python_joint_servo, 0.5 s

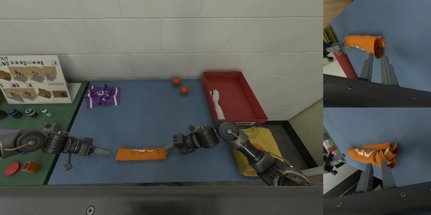R joints 17 27 -40 114 -69 -22 137, 335 -30 862, -2 75 -66, -13 -66 -74, 18. L joints 36 70 -81 111 -29 16 90, 324 271 857, 2 -78 -63, 45 57 -69, 17. Torso joints 823. Base. Head 0 54. Camera 123 0 1509, 58 0 -81, 0 -100 0
right.servo_j([0.299, 0.474, -0.703, 1.996, -1.212, -0.390, 2.386])
right.gripper.move(0.018)
left.servo_j([0.631, 1.227, -1.414, 1.941, -0.509, 0.271, 1.571])
left.gripper.move(0.017)
torso.move(0.823)
base.move(0.000, 0.000, 0.000)
head.move(-0.001, 0.949)

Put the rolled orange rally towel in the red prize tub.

right.servo_j([0.343, 0.498, -0.746, 2.027, -1.215, -0.399, 2.334])
left.servo_j([0.648, 1.242, -1.417, 1.960, -0.520, 0.255, 1.474])
head.move(-0.002, 0.949)
